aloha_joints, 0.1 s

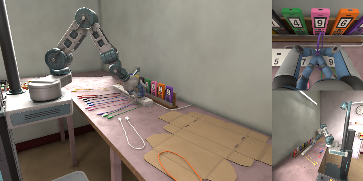R joints -51 89 32 127 -25 -14 99, 599 -33 53, 68 -1 -74, -52 -71 -48, 8, tips 0 -19 155, 20 0 155, 0 8 151, -9 0 151. Torso joints 580. Base. Camera -41 -921 416, 54 79 -30, 83 -56 1
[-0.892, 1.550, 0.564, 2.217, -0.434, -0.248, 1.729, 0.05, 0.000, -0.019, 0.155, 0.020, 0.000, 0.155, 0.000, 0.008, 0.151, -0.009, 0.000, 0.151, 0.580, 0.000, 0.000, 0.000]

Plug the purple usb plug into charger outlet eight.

[-0.889, 1.543, 0.575, 2.211, -0.423, -0.243, 1.734, 0.00, 0.000, 0.014, 0.132, -0.027, 0.000, 0.114, 0.000, -0.027, 0.118, 0.027, 0.000, 0.117, 0.579, 0.000, 0.000, 0.000]
